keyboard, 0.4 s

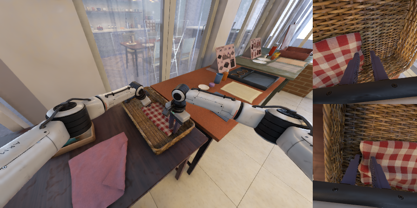R 98 503 373, -2 100 3, -56 -4 83, 28. L -63 497 598, 16 83 54, -59 -35 72, 28. Base. Head 0 40. Camera 536, 0 64 77, 100 0 0

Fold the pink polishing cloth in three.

R> d4 r59 s7 L> a4 r48 w6
